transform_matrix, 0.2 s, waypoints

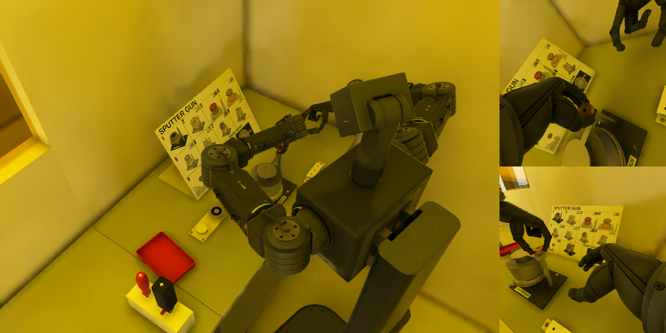R 470 -330 181, -17 67 -72, 93 35 10, 42, tips 13 12 104, 20 67 105, 5 67 105, -8 34 56, -18 33 50. L 468 -176 184, -1 0 -100, -96 28 1, 19, tips 15 -23 104, 20 -55 105, 6 -55 105, -9 -36 47, -18 -35 43. Base. Camera -237 588 1249, 50 -44 -75, -66 -75 0
right matrix: -0.323 0.930 -0.174 0.470 0.652 0.352 0.671 -0.330 0.686 0.104 -0.721 0.181; gripper: 0.042; thumb: 0.013 0.012 0.104; index: 0.020 0.067 0.105; middle: 0.005 0.067 0.105; ring: -0.008 0.034 0.056; little: -0.018 0.033 0.050
left matrix: -0.279 -0.960 -0.010 0.468 -0.960 0.280 -0.004 -0.176 0.007 0.009 -1.000 0.184; gripper: 0.019; thumb: 0.015 -0.023 0.104; index: 0.020 -0.055 0.105; middle: 0.006 -0.055 0.105; ring: -0.009 -0.036 0.047; little: -0.018 -0.035 0.043
base: 0.000 0.000 0.000

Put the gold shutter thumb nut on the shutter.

right matrix: -0.323 0.930 -0.173 0.470 0.653 0.352 0.671 -0.331 0.685 0.104 -0.721 0.181; middle: 0.005 0.066 0.106; little: -0.018 0.033 0.051
left matrix: -0.530 -0.848 -0.019 0.468 -0.848 0.530 -0.005 -0.176 0.014 0.013 -1.000 0.183; gripper: 0.004; thumb: 0.016 -0.046 0.096; index: 0.018 -0.042 0.101; middle: 0.005 -0.044 0.100
